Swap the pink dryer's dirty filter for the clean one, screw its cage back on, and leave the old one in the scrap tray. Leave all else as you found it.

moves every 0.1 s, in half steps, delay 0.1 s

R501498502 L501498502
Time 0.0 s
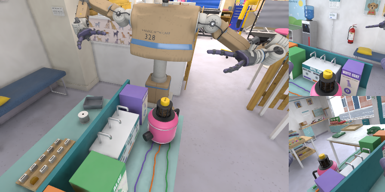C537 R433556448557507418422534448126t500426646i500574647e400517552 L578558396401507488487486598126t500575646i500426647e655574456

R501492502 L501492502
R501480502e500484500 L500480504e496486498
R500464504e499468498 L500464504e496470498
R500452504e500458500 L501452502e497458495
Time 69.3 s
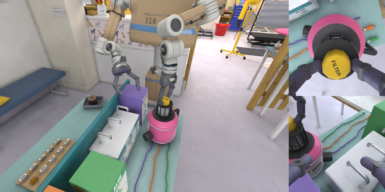C537 R486596393540557428413500451071t500456646i500543647e439578492 L527602384501600500562499579039t500527646i500472647e562516422

L506496506498604501500
L505496504500606500500t500482494i500524491
L505496504500604500500i500525491
L505496504500608500500
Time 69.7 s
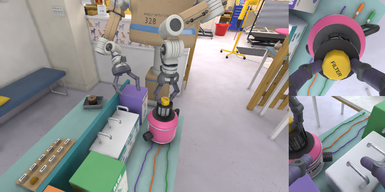C537 R486596393540557428413500451071t500456646i500543647e439578492 L527602384500600500598500519035t500526646i500474646e564513421

L505496504500606500500e494504501
L503496505500606500500
L503496505500608500500e493504504
L503496505500606500500e492508502
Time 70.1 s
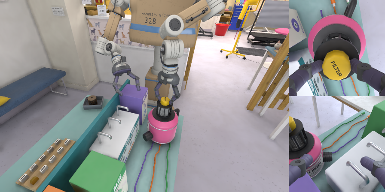C537 R486596393540557428413500451071t500456646i500543647e439578492 L527602384500600500581500442035t500526646i500474646e565511421

L503496505500604500500e494508501
L504496507500608500500e495504503
L504496507500608500500e495504503
L503496505500608500500e494506501
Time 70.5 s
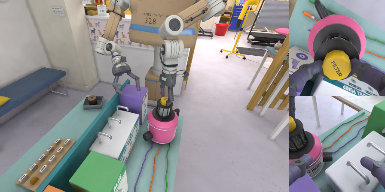C537 R486596393540557428413500451071t500456646i500543647e439578492 L527602384500600500515500401035t500526646i500475646e564511421

L504496507500606500500e495504503
L504496507500606500500e494506501
L504496507500606500500e495502503
L504496507500606500500e495504503
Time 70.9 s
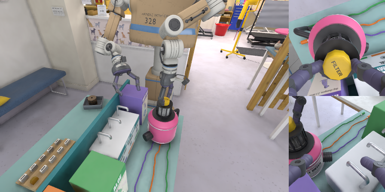C537 R486596393540557428413500451071t500456646i500543647e439578492 L527602384500600500438500421035t500526646i500475646e564511421

L504496507500604500500e496508500
L504496507500604500500e496508500
L504496507500608500500e496504500
L504496507502606499500e490504503
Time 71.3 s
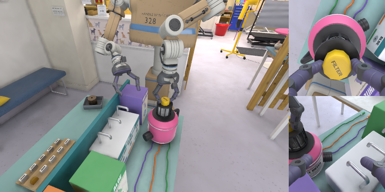C537 R486596393540557428413500451071t500456646i500543647e439578492 L527602384500600499402500480035t500526646i500475646e565511421

L504496507502606499500e490500503
L504496507500606500500
L506496506500606500500
L506496506500602500500
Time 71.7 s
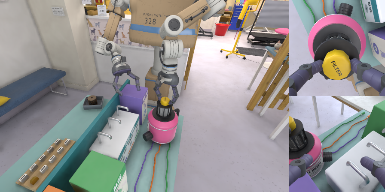C537 R486596393540557428413500451071t500456646i500543647e439579492 L527602384500600500423500564035t500526646i500474646e565510421

L506496506500562500500
L506496506
hold
hold
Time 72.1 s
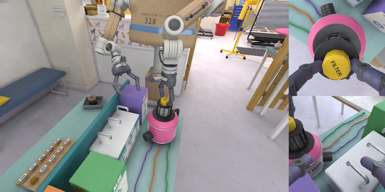C537 R485596393540557428413500451071t500456646i500543647e439579492 L527602384500600500463500593035t500526646i500474646e564507422

L505496504500500500500
hold
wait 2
L505496504500498500500t500489497i500515496
L506496506500494500500t500498500i500503500
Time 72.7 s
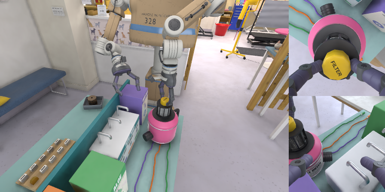C537 R486596393540557428413500451071t500456646i500543647e439579492 L527602384500600500463500593035t500526646i500474646e564507422

L506496506500490500500t500502500i500498500
L505498504500480500500t500504500i500497500
L505498504500444500500t500506499i500495499
L504498502501410502500t500505500
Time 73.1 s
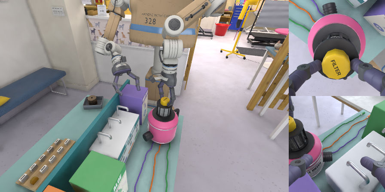C537 R486596393540557428413500451071t500456646i500543647e439579492 L527602384500600500451500587043t500529646i500470647e565507422

L504498502500396500500e493536497
L505498504500392500500i500499500
L505498504500392500500
L503498505500392500500
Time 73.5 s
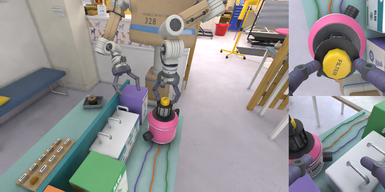C537 R486596393540557428413500451071t500456646i500543647e439579492 L527602384500600500404500527050t500533646i500467646e565512421

L503498505500392500500
L503498505500394500500e490512506
L503498505500394500500
L503496505500392500500e490508506
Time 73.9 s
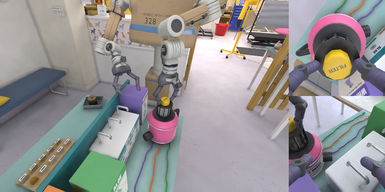C537 R486596393540557428413500451071t500456646i500543647e439579492 L527602384500600500414500448050t500533646i500467646e564516421

L506496506500392500500e495504503
L506496506500394500500e495502503
L506498506500392500500e495502503
L503498505500392500500e493500504
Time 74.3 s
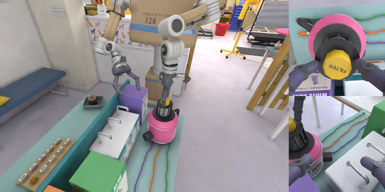C537 R486596393540557428413500451071t500456646i500543647e439578492 L527602384500600500469500405050t500533646i500467646e564516421

L503496505500394500500e493500504
R501496502 L505496504500394500500e493502504
L505498504500392500500e491504505
L506498506500392500500e495504503
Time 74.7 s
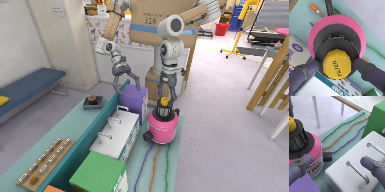C537 R486596393540557428413500451071t500456646i500543647e439579492 L527602384500600500556500417050t500533646i500467646e564516421

L505498504500392500500e493504504
L505498504500392500500
L503496505500392500500e495504503
Re501496497 L504498507500394500500
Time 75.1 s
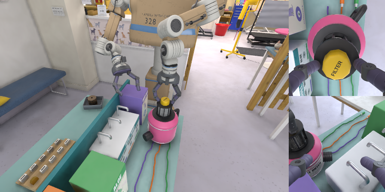C537 R486596393540557428413500451071t500456646i500543647e439579492 L527602384500600500597500475050t500533646i500467646e563517422

L506496506500392500500e497500502
L506496506498398501500t500495500i500505500
L506500506500420500500e497506502
L505498504500446500500t500495500i500505500e493500504
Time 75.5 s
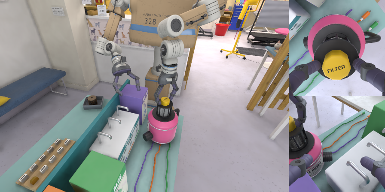C537 R486596393540557428413500451071t500456646i500543647e439579492 L527602384500600500582500558045t500531646i500469646e563516421

L503496505500470500500t500495500i500505500
Lt500495500i500499500
Lt500496499i500506499
L505498504498510501500t500491497i500516496
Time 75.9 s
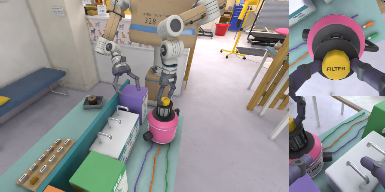C537 R486596393540557428413500451071t500456646i500543647e439579492 L527602384501600500569499572040t500527647i500471647e563516422

L504498502498546501500t500485495i500525492
L505496504500584500500t500484494i500525491
L503496505500604500500t500483494i500525491
L503496505500606500500
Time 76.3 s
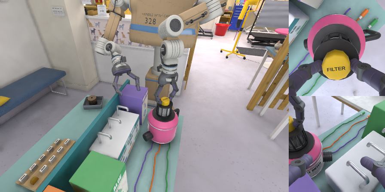C537 R486596393540557428413500451071t500456646i500543647e439579492 L527602384500600500593500536036t500526646i500473646e564514421

L503496505500606500500
L503496505500606500500e495500503
L503496505500606500500
L503496505500606500500e495504503
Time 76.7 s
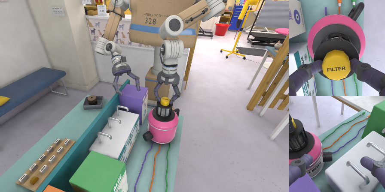C537 R486596393540557428413500451071t500456646i500543647e439579492 L527603384500600500591500459036t500526646i500474646e565512421

L503496505500608500500e493510504
L504496507500608500500
L504496507500604500500e496504500
L504496507500604500500e495510503
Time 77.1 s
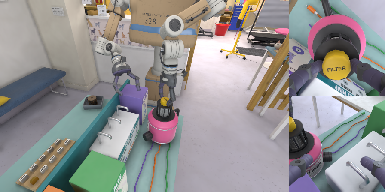C537 R486596393540557428413500451071t500456646i500543647e439579492 L527602384500600500532500405036t500526646i500474646e565511421

L504496507500604500500e494508506
L504496507500606500500e494506501
L504496507500606500500e494506501
L504496507500606500500e494506501
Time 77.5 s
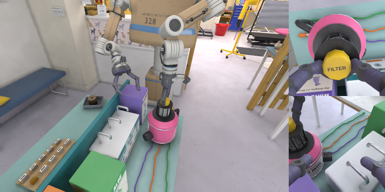C537 R486596393540557428413500452071t500456646i500543647e439579492 L527603384500600500464500407036t500526646i500474646e565511421

L504496507500608500500e494506501
L506496506500606500500e495508503
L506496506500604500500e495506503
L506496506500606500500e495504503
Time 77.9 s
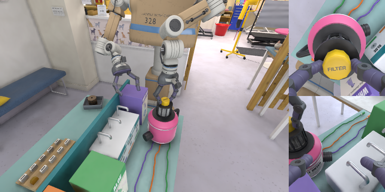C537 R486596393540557428413500451071t500456646i500543647e439578492 L527603384500600500405500470036t500526646i500474646e565512421

L504496507500608500500e493502504
L506496506500606500500e494502506
L506496506500604500500e495494503
L506496506500606500500e495490503
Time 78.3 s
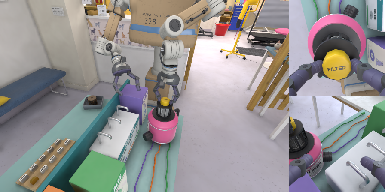C537 R486597393540557428413500451071t500456646i500543647e439579492 L527603384500600500412500548036t500526646i500474646e565511421

L506496506500606500500
L506496506500598500500
L506496506500560500500
hold
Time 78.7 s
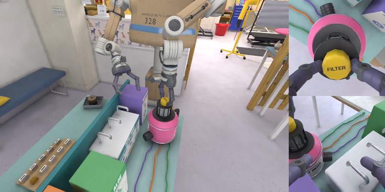C537 R485596393540557428413500451071t500456646i500543647e439579492 L527603384500600500468500595036t500526646i500474646e565507421

hold
L505496504
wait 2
Lt500487496i500519494
L505496504500496500500t500496499i500507499
L505496504500490500500t500501500i500499500
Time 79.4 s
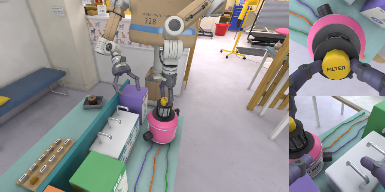C537 R485596393540557428413500451071t500456646i500543647e439579492 L527603384500600500472500596036t500526646i500473646e564507422

L505496504500480500500t500503500i500497500
L505498504500448500500t500505500i500496500
L504498502500416500500t500506500i500496500
L504498502500402500500t500504500i500498500
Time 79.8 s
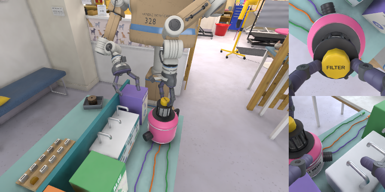C537 R486596393540557428413500451071t500456646i500543647e439579492 L527603384500600500453500588043t500529646i500470647e565508421

L504498502500402500500
L503498505500400500500
L503498505500402500500
L503498505500402500500
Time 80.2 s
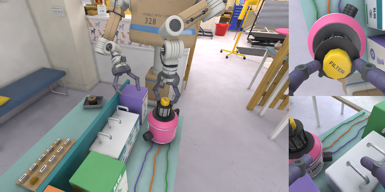C537 R486596393540557428413500451071t500456646i500543647e439579492 L527603384500600500405500532049t500533646i500468647e565512421

L505496504499402498500
L505498504499400498500
L503498505500402500500e490512506
L504498507500402500500e495502503
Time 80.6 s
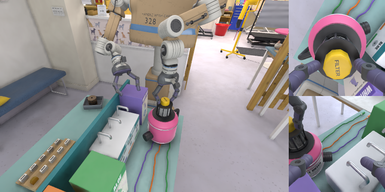C537 R486596393540557428413500451071t500456646i500543647e439579492 L527603384500600500405500468049t500533646i500468647e564516421

L505496504500400500500e493502504
L505496504500400500500
L503496505500400500500e493502504
L503498505500402500500
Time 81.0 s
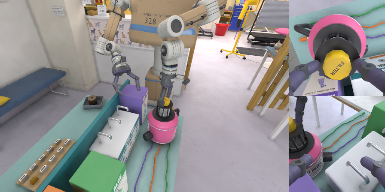C537 R486596393540557428413500451071t500456646i500543647e439579492 L527603384500600500453500412049t500533646i500468647e563517422

L506498506500400500500e497502502
L506498506500402500500
L505496504500398500500e497498502
L504498507500402500500
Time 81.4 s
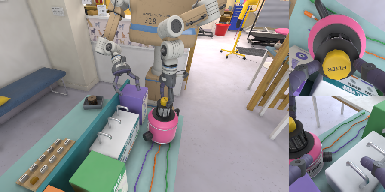C537 R486596393540557428413500451071t500456646i500543647e439578492 L527603384500600500536500407049t500533646i500468647e563517422

L506496506500410500500e497504502
L506498506500442500500e497502502
L505498504500480500500
L505496504500496500500
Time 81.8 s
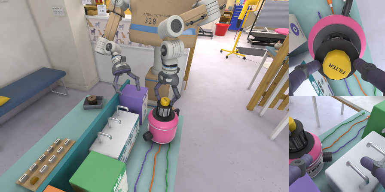C537 R486596393540557428413500451071t500456646i500543647e439579492 L527603384500600500583500444049t500533646i500468647e563516421

L503496505t500495500i500505500
hold
Lt500495500i500505500
Lt500496500i500505500
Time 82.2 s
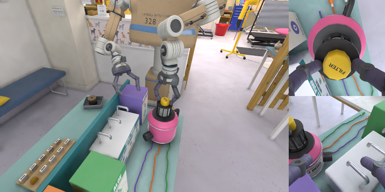C537 R486596393540557428413500451071t500456646i500543647e439579492 L527603384500600500584500446042t500529646i500471647e563516422

Lt500499500i500502500
Lt500489497i500518495
Lt500477492i500533486
Lt500470487i500542478
L505496504498508501500
L505496504498544501500t500470487i500542478
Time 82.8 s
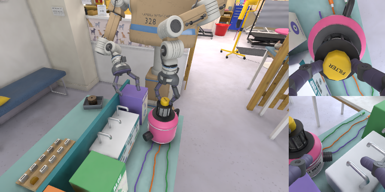C537 R486596393540557428413500451071t500456646i500543647e439579492 L527603384500600500584500445035t500526645i500475646e563516422

L505496504500584500500t500475491i500535485
L503496505500606500500t500482494i500527490
L503496505500608500500t500485495i500523492
L503496505500606500500t500481494i500527490
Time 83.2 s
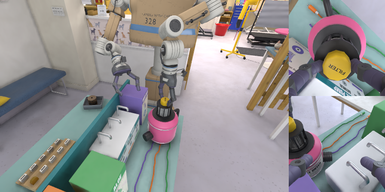C537 R486596393540557428413500451071t500456646i500543647e439579492 L527603384500600500535500406036t500526645i500475646e564514421

L503496505500606500500t500478492i500531487e494498501
L503496505500606500500t500481494i500527490e494506501
L503496505500608500500t500478492i500531487e494506501
L503496505500610500500t500475491i500535485e494506501
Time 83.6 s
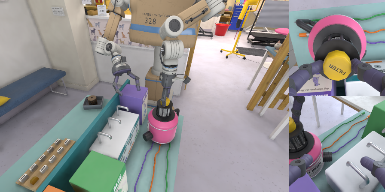C537 R486596393540557428413500451071t500456646i500543647e439579492 L527603384500600500456500410036t500527646i500475646e564512421

L503496505500608500500t500472489i500538482e494506501
L504496507500606500500t500469487i500542479e496508500
L504496507501606502500e498506501
L504496507501608502500e498506501
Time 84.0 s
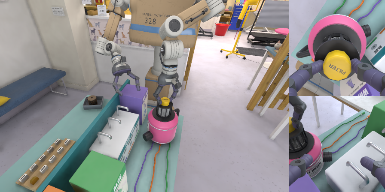C537 R486596393540557428413500451071t500456646i500543647e439579492 L527603383500600500405500470035t500527646i500475646e565512421

L504496507500602500500i500541479e494504501
L504496507500576500500e493504504
L504496507500546500500e494506501
L504496507500532500500e493508504
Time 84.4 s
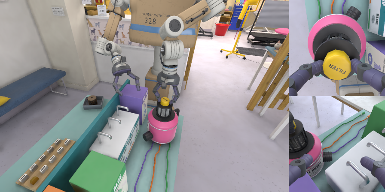C537 R486596393540557428413500451071t500456646i500543647e439579492 L527603384500600500405500530035t500526645i500475646e565512421

L504496507500528500500
L504496507500528500500
L504496507500528500500
L504496507500522500500
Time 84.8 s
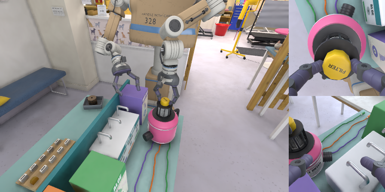C537 R486596393540557428413500451071t500456646i500543647e439579492 L527603384500600500415500553034t500526645i500475646e565511421

L506496506500514500500
L505496504500510500500
L503496505500510500500
L503496505500512500500
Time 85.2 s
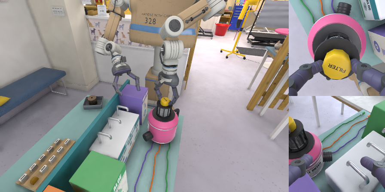C537 R486596393540557428413500451071t500456646i500543647e439579492 L527603384500600500421500561034t500525645i500475646e565511421

L505496504500512500500
L505496504500510500500
L503496505500510500500
L503496505500512500500
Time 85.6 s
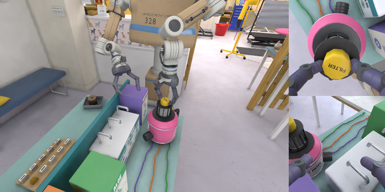C537 R486596393540557428413500451071t500456646i500543647e439579492 L527603384500600500425500566034t500525645i500475646e565510421

L503496505500514500500
L503496505500512500500
L503496505500512500500
L503496505500512500500
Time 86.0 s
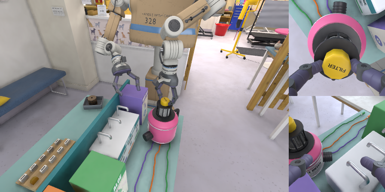C537 R486596393540557428413500451071t500456646i500543647e439579492 L527603384500600500430500571034t500525645i500475646e564510421

L503496505500512500500
L503496505500512500500
L503496505498512501500
L502496503500496500500
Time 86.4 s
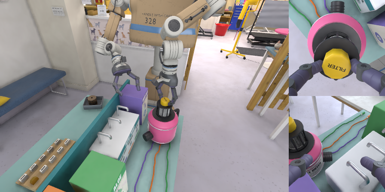C537 R486596393540557428413500451071t500456646i500543647e439579492 L527603384501600500436500576033t500525645i500475646e564510421

hold
L502496503500500500500
hold
hold
